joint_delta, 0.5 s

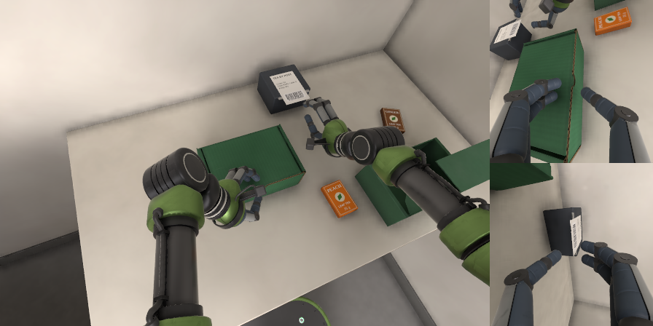R joints 2 7 63 6 -35 -10, 669 -223 86, 96 7 -26, 26 2 97, 29, tips 0 -24 145, 12 23 147, -12 22 146. L joints -10 7 72 36 -94 -12, 500 -1 86, 34 -65 -68, -91 -5 -41, 32, tips 0 23 145, 12 -23 146, -12 -28 147. Torso joints 774. Base. Camera 304 125 636, 43 -20 -88, -32 -95 6

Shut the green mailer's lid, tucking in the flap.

R493500497498503502501t500500500i500500499m500500500 L500504486500506495497t500499500i500500500m500506500 B500500500
